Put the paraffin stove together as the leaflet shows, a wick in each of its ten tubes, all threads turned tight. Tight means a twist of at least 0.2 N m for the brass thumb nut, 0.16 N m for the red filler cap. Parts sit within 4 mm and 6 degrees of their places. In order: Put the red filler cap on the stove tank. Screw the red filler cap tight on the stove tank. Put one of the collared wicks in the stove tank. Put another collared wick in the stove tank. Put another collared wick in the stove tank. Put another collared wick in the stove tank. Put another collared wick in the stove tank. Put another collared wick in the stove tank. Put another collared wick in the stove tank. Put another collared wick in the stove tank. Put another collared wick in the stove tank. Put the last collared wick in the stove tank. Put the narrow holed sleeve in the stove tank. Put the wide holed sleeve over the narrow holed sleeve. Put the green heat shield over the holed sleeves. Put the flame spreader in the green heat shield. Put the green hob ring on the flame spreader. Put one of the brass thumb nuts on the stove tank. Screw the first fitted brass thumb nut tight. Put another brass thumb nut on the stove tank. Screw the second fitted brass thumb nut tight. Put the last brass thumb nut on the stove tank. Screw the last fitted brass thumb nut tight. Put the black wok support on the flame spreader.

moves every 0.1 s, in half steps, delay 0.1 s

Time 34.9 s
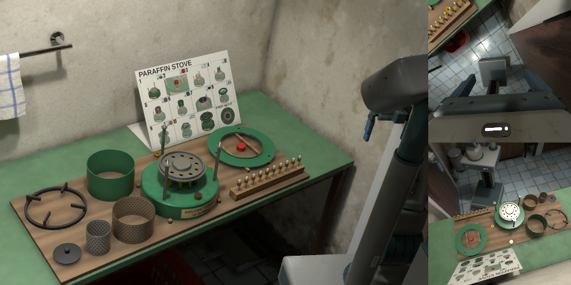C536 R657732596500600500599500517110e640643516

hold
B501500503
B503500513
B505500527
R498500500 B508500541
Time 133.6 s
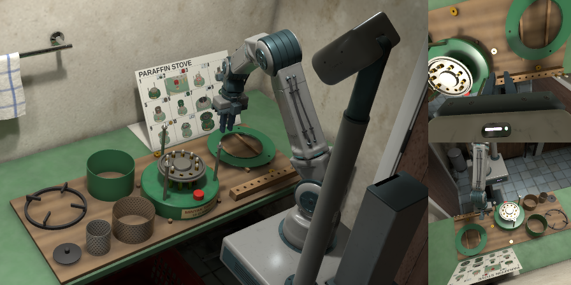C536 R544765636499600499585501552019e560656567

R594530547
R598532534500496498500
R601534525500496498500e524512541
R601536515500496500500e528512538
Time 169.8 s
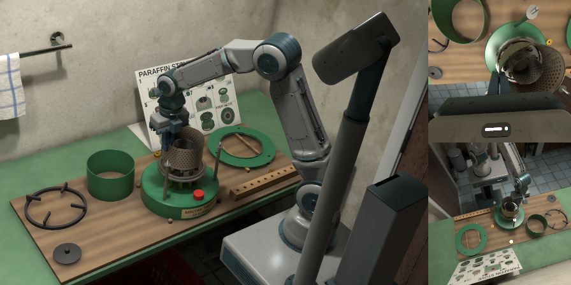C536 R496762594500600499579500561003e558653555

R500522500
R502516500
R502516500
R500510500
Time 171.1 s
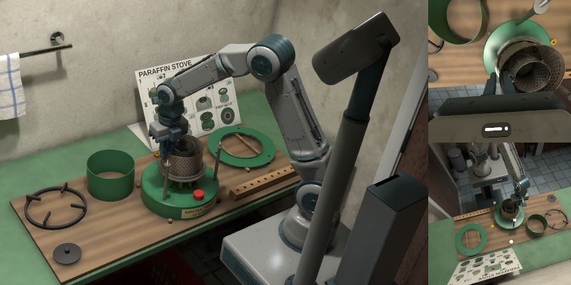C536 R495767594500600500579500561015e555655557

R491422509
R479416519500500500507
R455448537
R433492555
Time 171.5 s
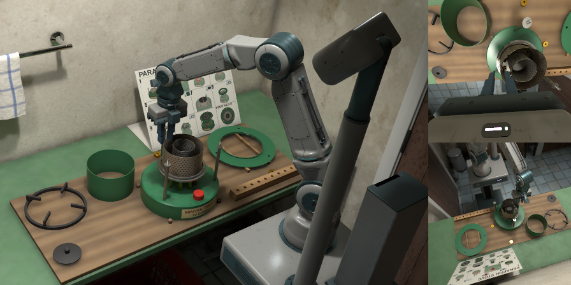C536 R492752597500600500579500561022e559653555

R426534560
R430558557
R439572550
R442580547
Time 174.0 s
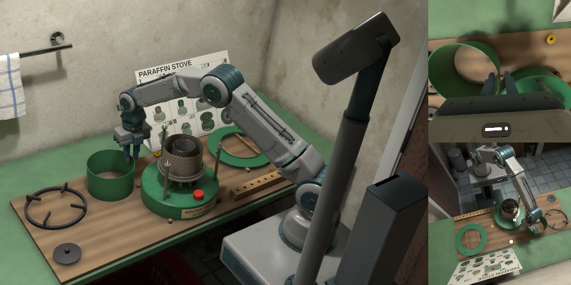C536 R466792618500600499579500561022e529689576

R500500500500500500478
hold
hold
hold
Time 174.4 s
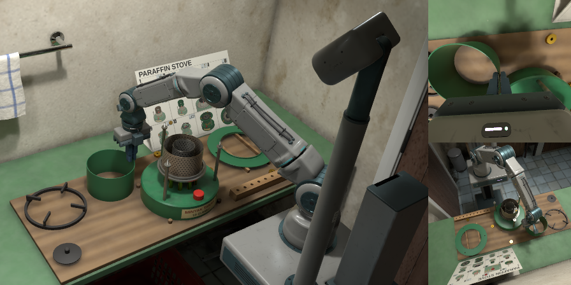C536 R466792618500600499579500561003e529689576

R500496500
R500470500
R500438500
R502404498
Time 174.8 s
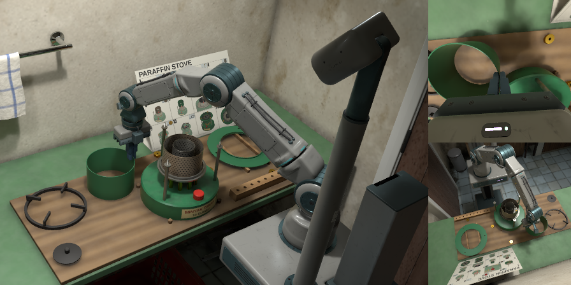C536 R466789618500600500579500561003e529688575

R506388497
R511380492
R518382487
R525386480
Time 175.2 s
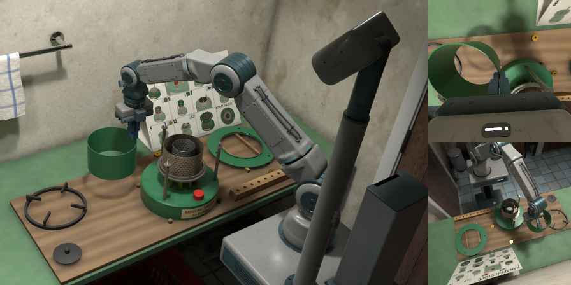C536 R468766617500600500579500561003e535678572

R531388477
R537392474
R544394471
R550398470
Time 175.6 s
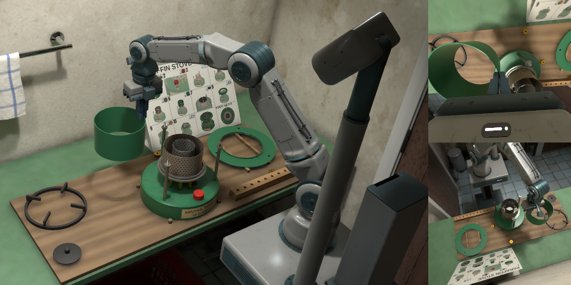C536 R475743612500600500579500561003e545666565

R556400469
R563404472
R569408477
R581416488
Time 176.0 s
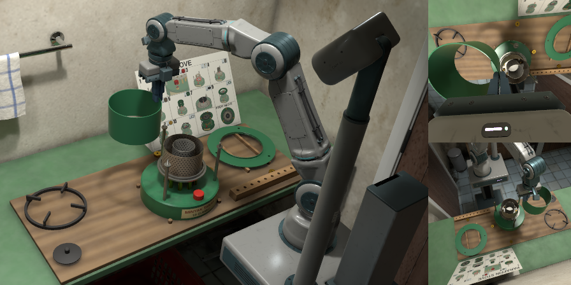C536 R487723606500600500579500561003e557654558

R589424499
R597440514
R601460527
R599496540
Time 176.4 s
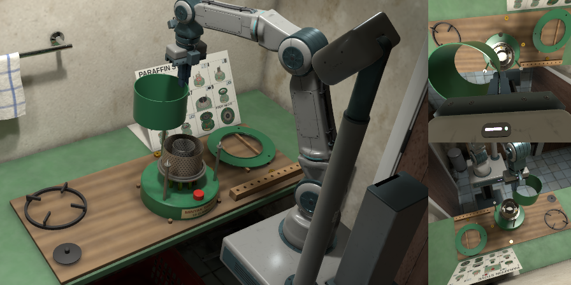C536 R506709607500600500579500561003e572647552

R590532545
R564572537
R538594525
R516594510
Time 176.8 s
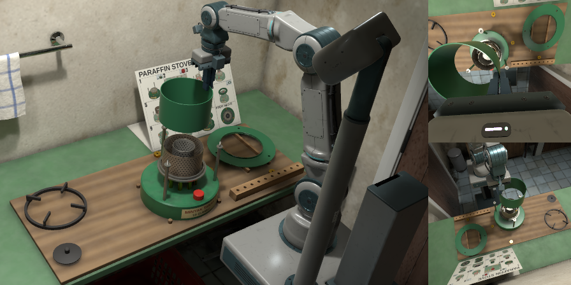C536 R522718615500600500579500561003e580644550

R505580503
R502550500
R500524498
R500506498
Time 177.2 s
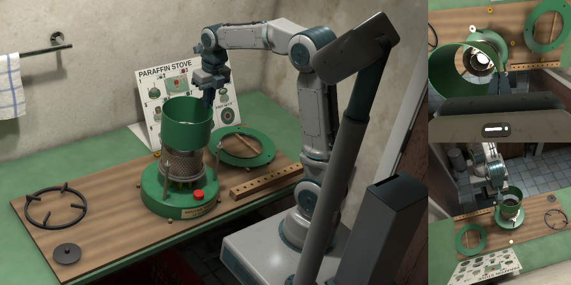C536 R523732616500600500579500561003e578645553

R500502498
hold
hold
R500498500498500502500
hold
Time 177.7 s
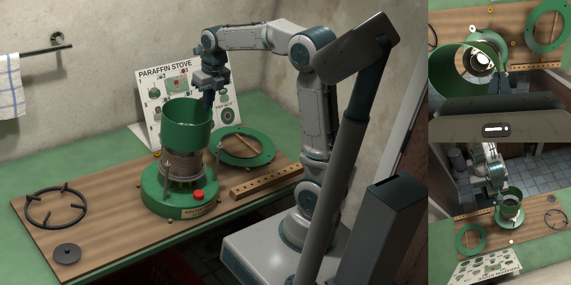C536 R523733615500600500579500561003e578645553

hold
hold
R500510498
R500524498
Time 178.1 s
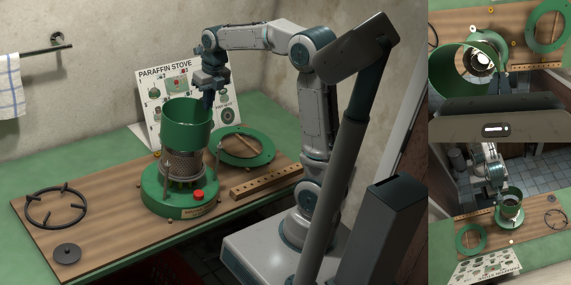C536 R523733615500600500579501561003e578645553

R500538498
R500546500
R500552500
R500552500
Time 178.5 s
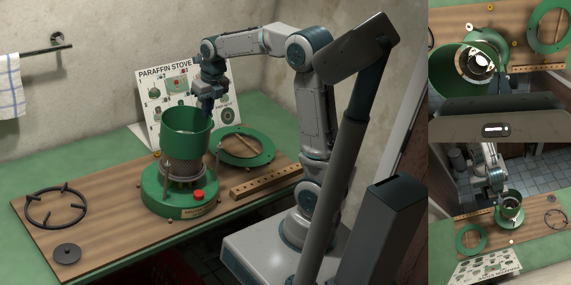C536 R523742615500600499579501561003e576646555

R500552498
R500552498e475510512
R500548498
R500542498
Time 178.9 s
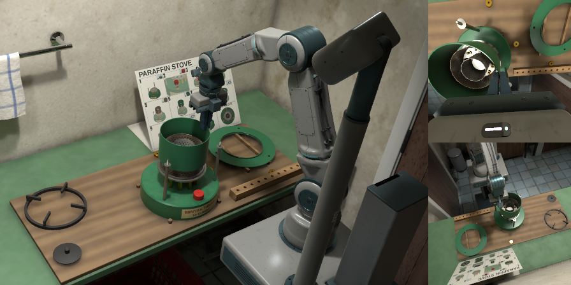C536 R523753615500600499579501561003e572648558

R502530500
R502520500
R500514500
R500514500
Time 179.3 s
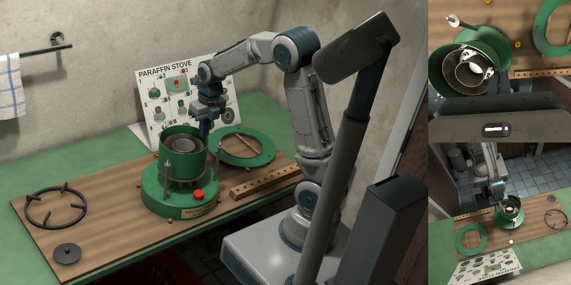C536 R523759615500600500579501561003e569650560

R500508500
hold
hold
R500500500500500500512
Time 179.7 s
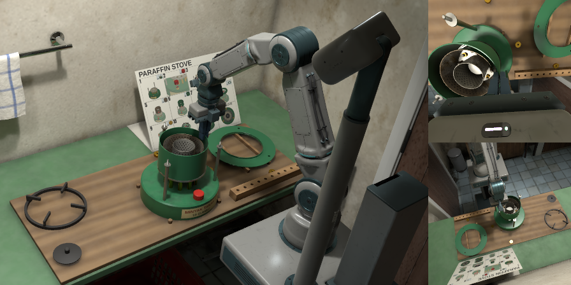C536 R523761615500600499579501561003e568650561

R500500500
hold
hold
R500496500
R500474498
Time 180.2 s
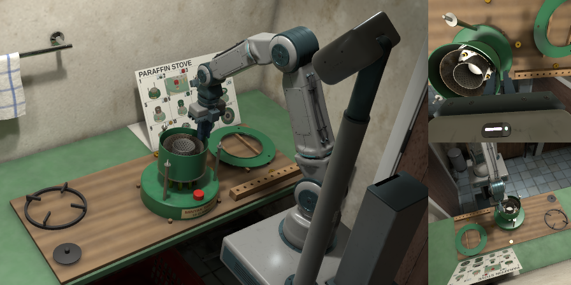C536 R523761615500600499579501561015e568650561

R495450495
R476438475
R453440455500500500515
R434462435
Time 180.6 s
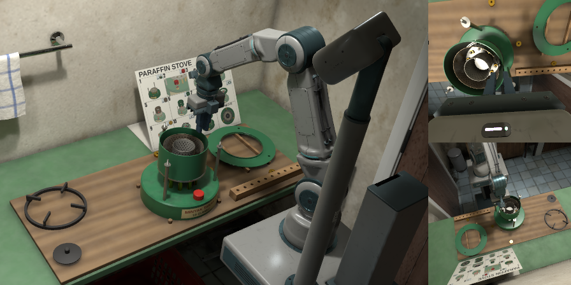C536 R520751612499600499579501561015e571648557

R424484426
R422504425
R422514425
R422520425
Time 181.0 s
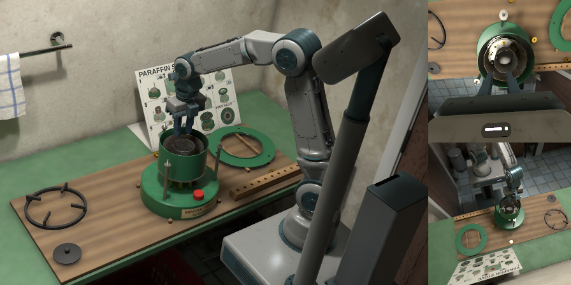C536 R504748597500600500579500561030e568648552

R424524424
R424528424
R424532426
R424534426
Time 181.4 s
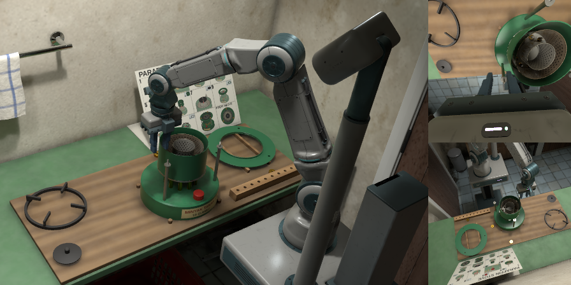C536 R488754581500600500579500561030e559651550

R427536428
R426538426
R427540428
R427542428
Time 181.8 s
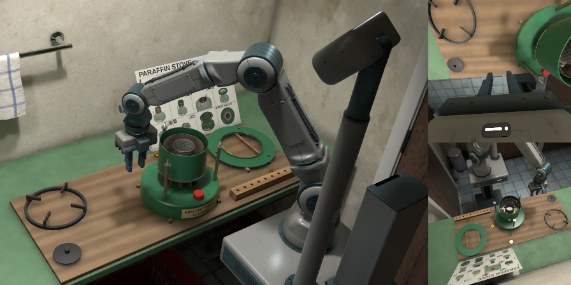C536 R473761566500600499579500561030e547657546

R429544430
R431546429
R431548431
R431550431
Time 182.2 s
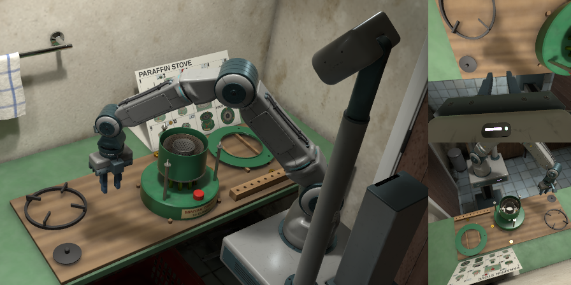C536 R458771551500600499579500561030e535667542

R431552433
R431556433
R434560435
R440568440
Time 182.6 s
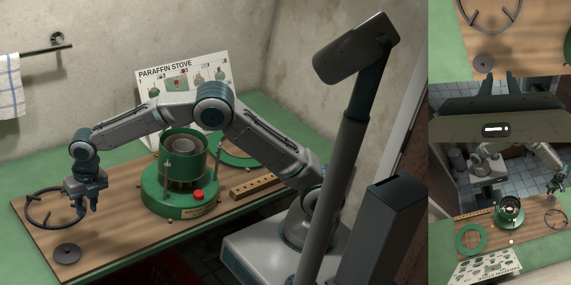C536 R443782537501600499579500561030e523680536

R446572447
R462570463
R479562479
R493542493
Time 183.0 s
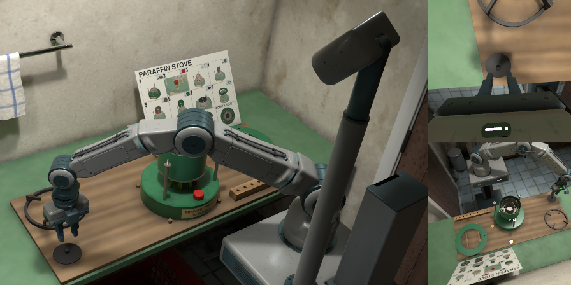C536 R434797527501600499579500561030e513697530

R498522498
hold
R500502502
hold
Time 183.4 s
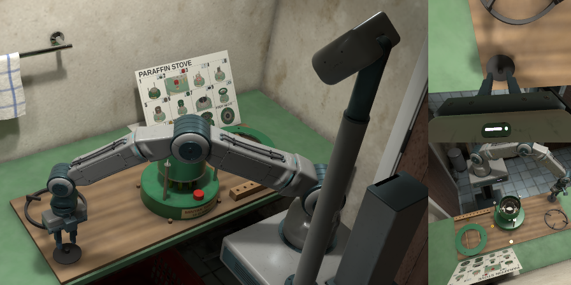C536 R433801526500600499579500561030e511702529

hold
hold
R502510500
R504522501
R502530502
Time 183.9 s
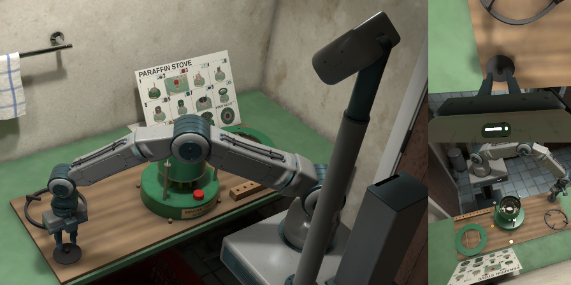C536 R433802527500600499579501561030e511702530

R500528502
R500520500
R500514500
hold
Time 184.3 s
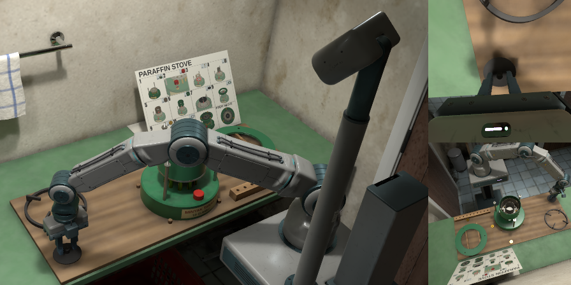C536 R433808527500600499580501561030e510705530

R500504500
hold
R502500500500500500479
hold
hold
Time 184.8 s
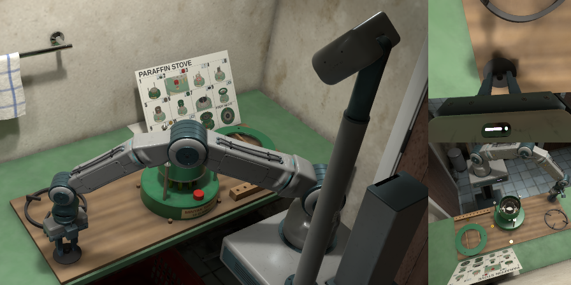C536 R433808527500600499580500561028e510706530

hold
R500496500
R500474502500500502496
R505448505
R519424519500500500500
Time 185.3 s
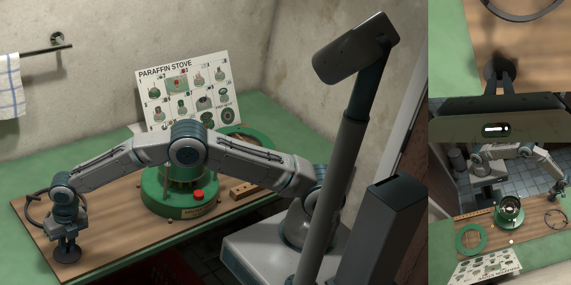C536 R433807527500600499580501561013e510704530

R536414535
R546414550
R555420554
R558426560
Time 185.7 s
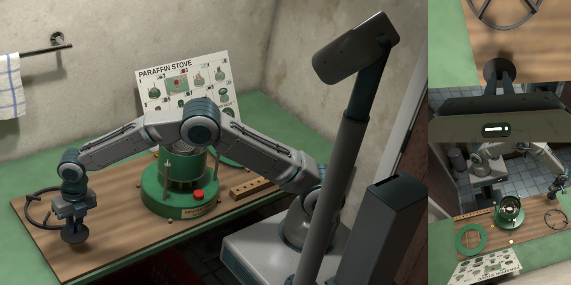C536 R440790533499600499579501561013e517689533

R560430562
R562432563
R564436565
R564438565
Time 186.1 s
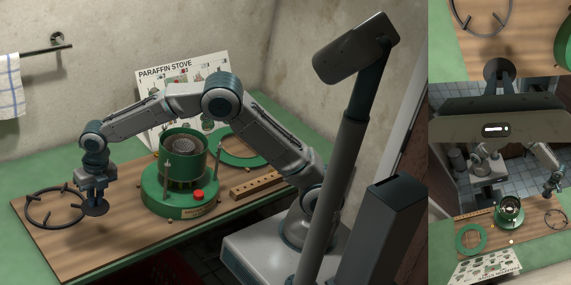C536 R452776546499600499579501561013e528673539

R565440567
R565440567
R567442569
R567444569
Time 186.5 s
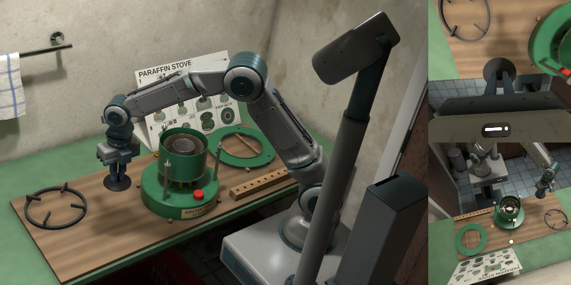C536 R465763560499600499579501561013e541662544

R567448569
R569450571
R569450571
R570452572
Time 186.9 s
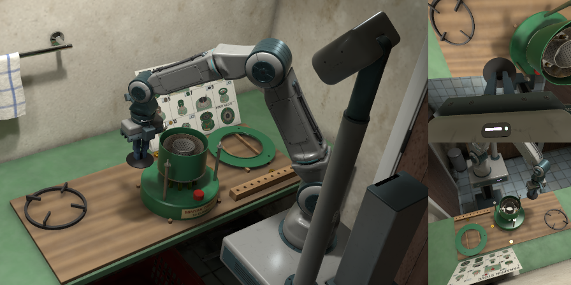C536 R479752574499600499579501561013e554654548

R570456572
R572460574
R574466574
R574482576
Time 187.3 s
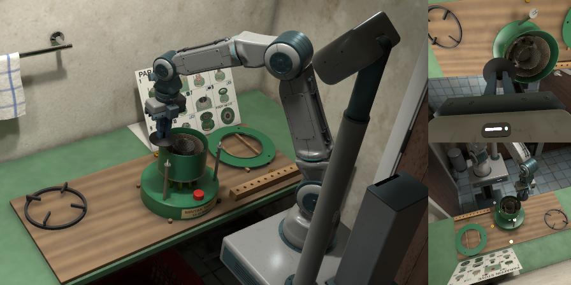C536 R494743589499600499579501561013e565649550

R569500571
R546528548
R522548523
R505542505
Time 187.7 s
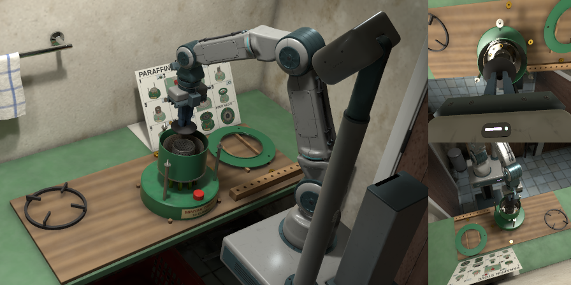C536 R507742603499600499579501561013e570647553

R502522500
R500506500500500500500
R500502500
hold
